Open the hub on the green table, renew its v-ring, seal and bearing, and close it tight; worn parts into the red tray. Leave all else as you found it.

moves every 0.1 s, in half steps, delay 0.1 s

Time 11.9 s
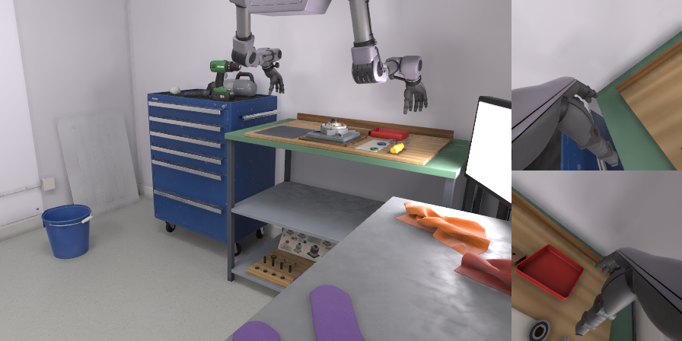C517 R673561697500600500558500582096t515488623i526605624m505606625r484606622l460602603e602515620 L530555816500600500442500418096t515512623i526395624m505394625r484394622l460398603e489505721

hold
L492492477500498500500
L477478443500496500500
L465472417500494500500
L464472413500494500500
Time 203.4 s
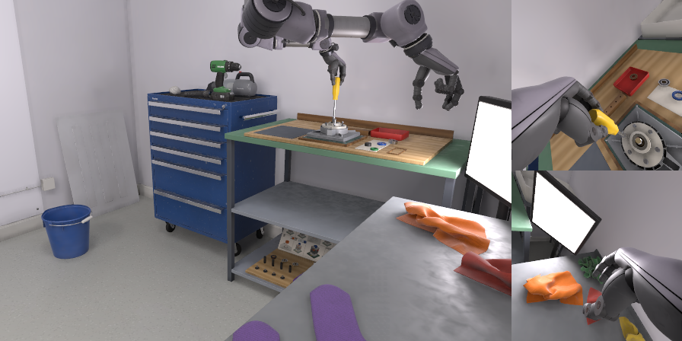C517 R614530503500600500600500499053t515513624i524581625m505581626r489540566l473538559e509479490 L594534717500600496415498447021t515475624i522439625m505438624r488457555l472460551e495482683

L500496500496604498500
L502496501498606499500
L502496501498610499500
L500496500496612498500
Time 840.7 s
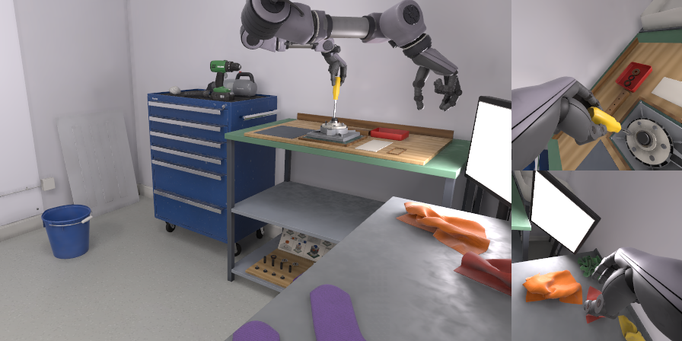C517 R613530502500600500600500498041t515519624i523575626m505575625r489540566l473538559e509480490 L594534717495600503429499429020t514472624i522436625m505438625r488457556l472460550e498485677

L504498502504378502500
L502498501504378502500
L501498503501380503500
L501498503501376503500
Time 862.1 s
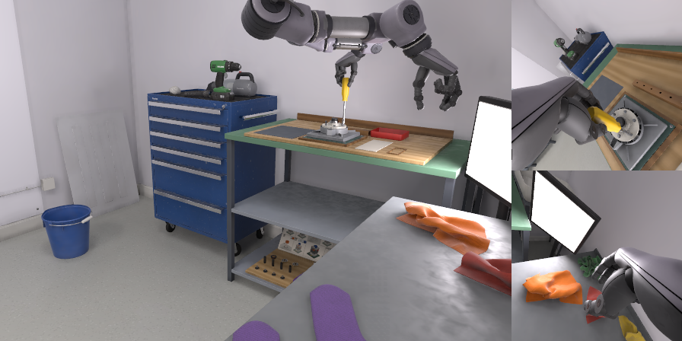C517 R614530502500600500600500498041t515519624i523575626m505575625r489540566l473538559e509480490 L601534700496600496563499422020t515471624i522436625m505438625r488457556l472460550e542483653

L496506498500508500500
L499506497498550499500
L500506496498594499500
L500506496500616500500
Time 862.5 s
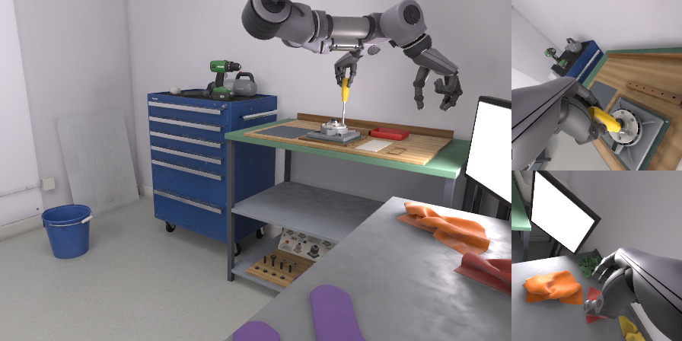C517 R614530502500600500600500498041t515519624i523575626m505575625r489540566l473538559e509480490 L601534700495600497542499409020t515471624i522436625m505438625r488457556l472460550e539485651

L500506496500622500500
L499506497500622500500
L497506497499624497500
L497506497499620497500
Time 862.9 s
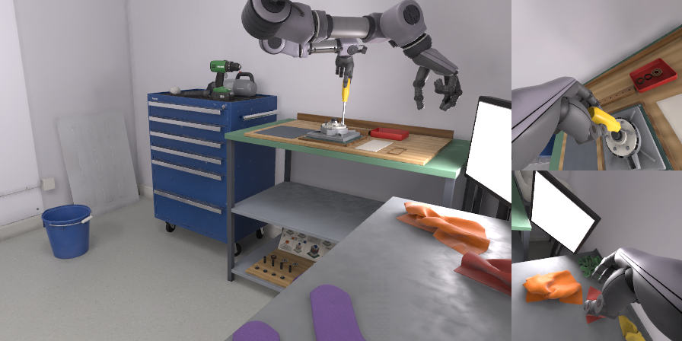C517 R614530502500600500600500498041t515519624i523575626m505575625r489540566l473538559e509480490 L601534700494600502457499410020t515471624i522436625m505438625r488457556l472460550e518491651

L498506495498624499500
L497506497498624499500
L495506498498624499500
L495506498497624501500
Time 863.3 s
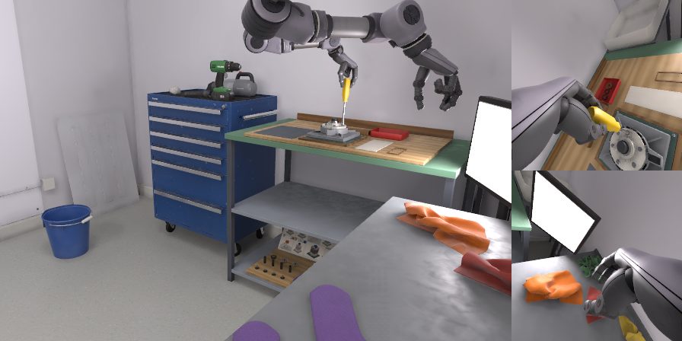C517 R614530502500600500600500498041t515519624i523575626m505575625r489540566l473538559e509480490 L601534700498600506403499477020t515471624i522436625m505438625r488457556l472460550e502489666

L495506498497622501500
L494506499496622500500
L493506501496622500500
L495506502497624501500
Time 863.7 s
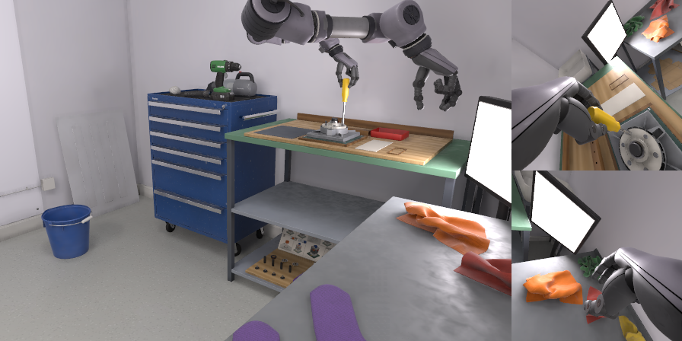C517 R614530502500600500600500498041t515519624i523575626m505575625r489540566l473538559e509480490 L601535699503600506421498561020t515471624i522436625m505438625r488457556l472460550e504480687

L496506500497624501500
L496506500497624503500
L496506500498616504500
L496504498498574504500
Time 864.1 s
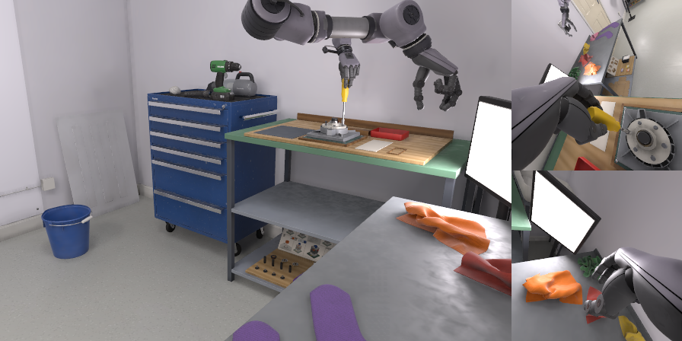C517 R614530502500600500600500498041t515519624i523575626m505575625r489540566l473538559e509480490 L601535700507600501498499600020t515471624i522436625m505438625r488457556l472460550e526476689

L497504497498528504500
L496504500501506503500
hold
hold
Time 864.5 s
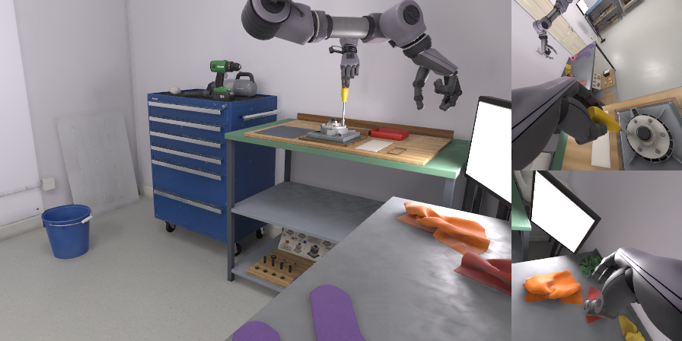C517 R614530502500600500600500498041t515519624i523575626m505575625r489540566l473538559e509480490 L600535700506600499520500598020t515471624i522436625m505438625r488457556l472460550e537474685

L498498499
L498494499500492500500
L500494500502450501500
L500498500502406501500
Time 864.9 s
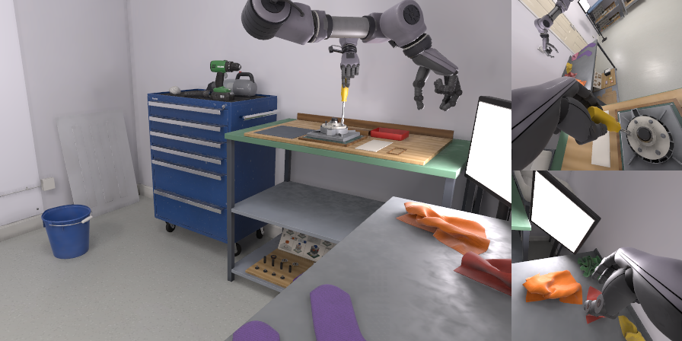C517 R614530502500600500600500498041t515519624i523575626m505575625r489540566l473538559e509480490 L600534700506600500514499599020t515471624i522436625m505438625r488457556l472460550e537474686

L498500499500382500500
L502500496499378497500
L503498497499378497500
L502500496499376497500
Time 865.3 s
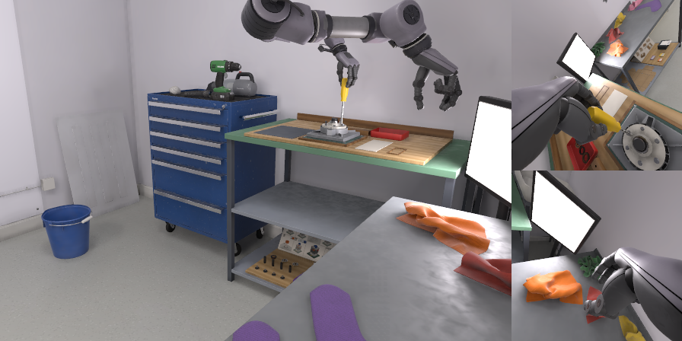C517 R614530502500600500600500498041t515519624i523575626m505575625r489540566l473538559e509480490 L601534700502600505435497576020t515471624i522436625m505438625r488457556l472460550e514477691

L503500497500378496500
L503498497502378496500
L503498497502380496500
L504498500503380499500
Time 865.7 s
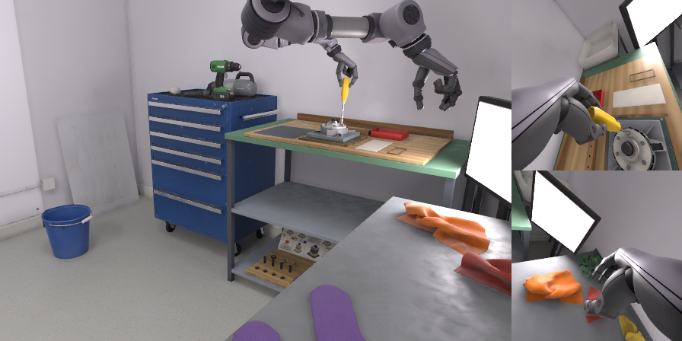C517 R613530502500600500600500498041t515519624i523575626m505575625r489540566l473538559e509480490 L601534700498600505400498496020t515471624i522436625m505438625r488457556l472460550e500484679

L504498502503380499500
L504498502503376499500
L502500501504376502500
L502498501504378502500
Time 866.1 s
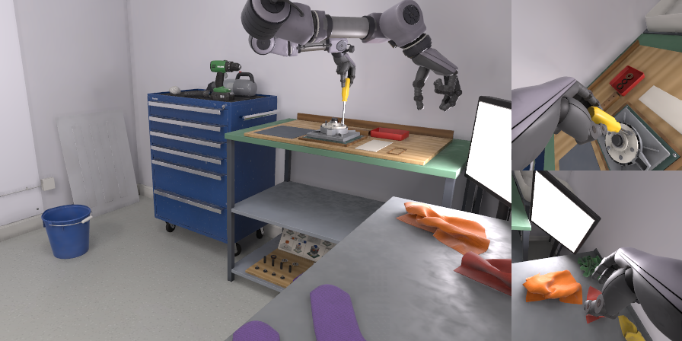C517 R613530502500600500600500498041t515519624i523575626m505575625r489540566l473538559e509480490 L601534700496600501439498421020t515471624i522436625m505438625r488457556l472460550e508491657

L502498501504378502500
L499498502501376503500
L501498503501376503500
L499496502501386503500
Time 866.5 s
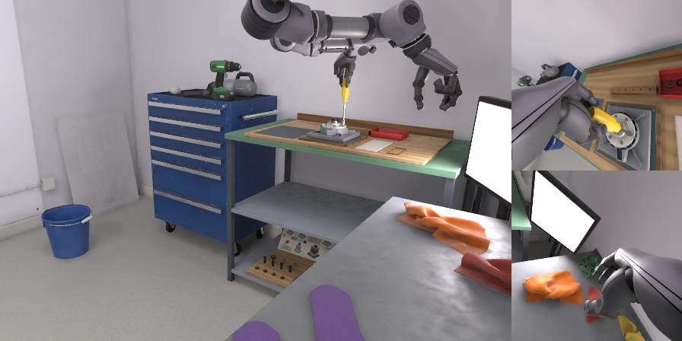C517 R614530502500600500600500498041t515519624i523575626m505575625r489540566l473538559e509480490 L601534700496600497523498403020t515471624i522436625m505438625r488457556l472460550e528489650

L500496500503426503500
L500496500501470503500
hold
hold
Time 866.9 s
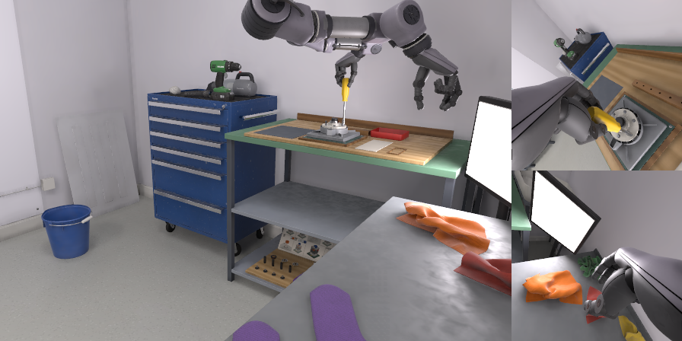C517 R613530502500600500600500498041t515519624i523575626m505575625r489540566l473538559e509480490 L601534700496600496563499422020t515471624i522436625m505438625r488457556l472460550e542484652

Lt505464484i498525489
hold
hold
L502502501
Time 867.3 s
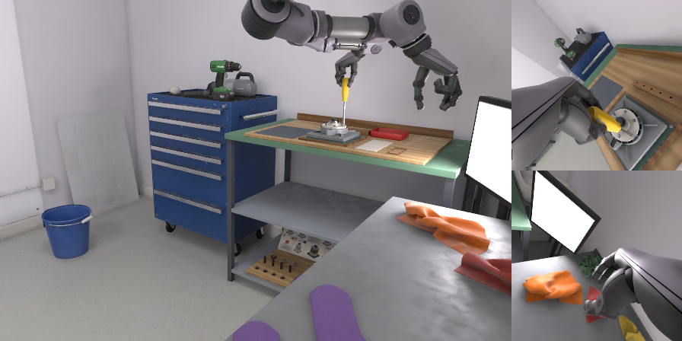C517 R613530502500600500600500498041t515519624i523575626m505575625r489540566l473538559e509480490 L601534700496600496563499422020t515471624i522436625m505438625r488457556l472460550e542484653

L502504501
L502506501
L500506500500508500500
L498506499500550500500
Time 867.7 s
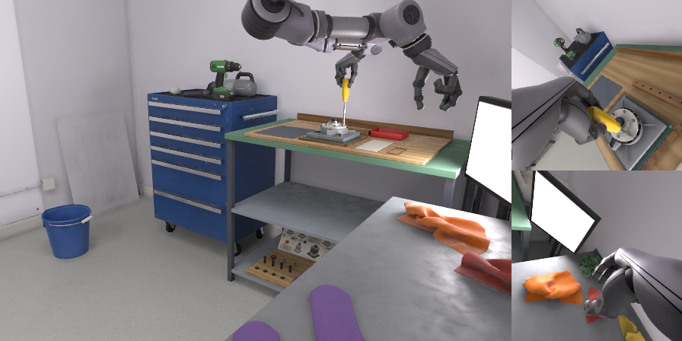C517 R614530502500600500600500498041t515519624i523575626m505575625r489540566l473538559e509480490 L601535700496600496562499422020t515471624i522436625m505438625r488457556l472460550e543483653

L499506497500594500500
L498506495500618500500
L498506495501622498500
L495506496501622498500
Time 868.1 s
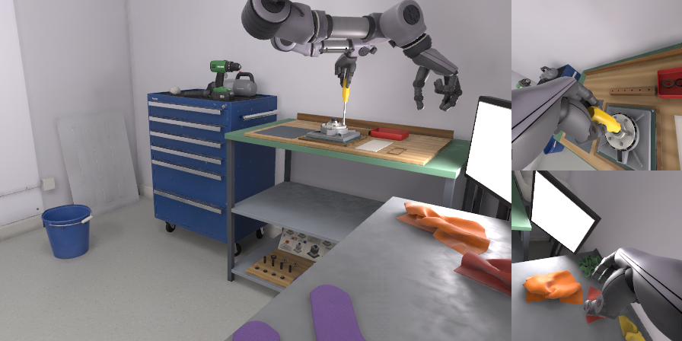C517 R614530502500600500600500498041t515519624i523575626m505575625r489540566l473538559e509480490 L601535700494600499501499400020t515471624i522436625m505438625r488457556l472460550e529489649

L495506496500626500500
L495506496500622500500
L497506497499620497500
L495506496498622499500
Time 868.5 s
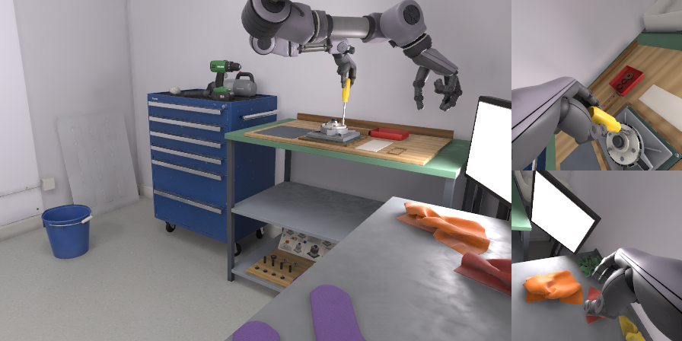C517 R614530502500600500600500498041t515519624i523575626m505575625r489540566l473538559e509480490 L601535700495600504422499437019t515471624i522436625m505438625r488457556l472460550e509491656

L495506498498624499500
L495506498498622499500
L494506499497622501500
L494506499496624500500
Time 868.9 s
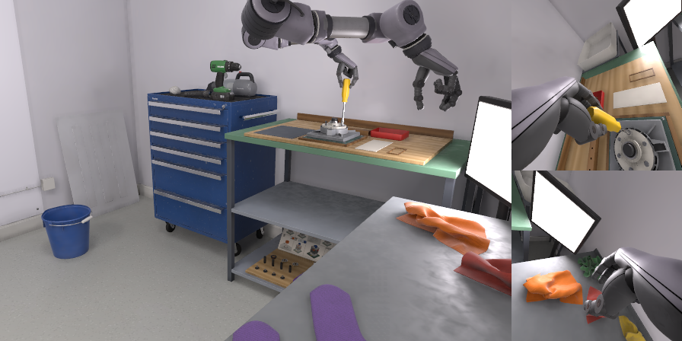C517 R614530502500600500600500498041t515519624i523575626m505575625r489540566l473538559e509480490 L601535700500600507402499521019t514471624i522436625m505438625r488457556l472460550e500485678

L496506500496624500500
L496506500497624501500
L496506500497622501500
L496506500497624503500
